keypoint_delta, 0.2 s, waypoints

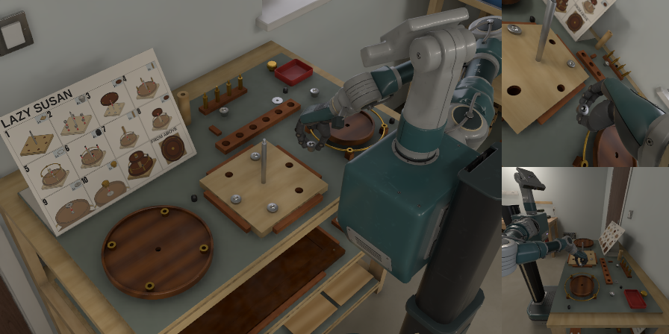R 156 992 1090, 0 100 0, -89 0 46, 19, tips 15 29 124, 24 63 125, 6 63 125, -10 40 58, -21 40 53. Base. Camera 1066, 0 70 71, 100 0 0

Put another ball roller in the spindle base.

R480500491483499499516499499t501516495i499491497m500491497r500501498l500501498 B500500500
